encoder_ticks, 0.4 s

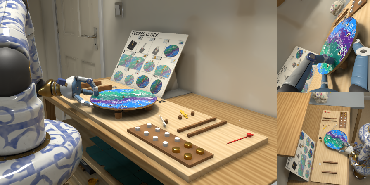R joints -72 57 -7 107 -66 93 -18, 410 214 90, 70 -71 2, 1 -2 -100, 96, tips 0 22 121, 60 41 146, -62 41 147. Torso joints 490. Base. Camera -56 -648 355, 57 77 -28, 80 -59 -1
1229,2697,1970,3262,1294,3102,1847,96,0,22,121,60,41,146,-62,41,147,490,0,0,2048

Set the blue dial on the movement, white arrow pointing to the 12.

1233,2726,1974,3247,1297,3093,1858,81,0,35,98,50,18,149,-52,19,150,490,0,0,2048
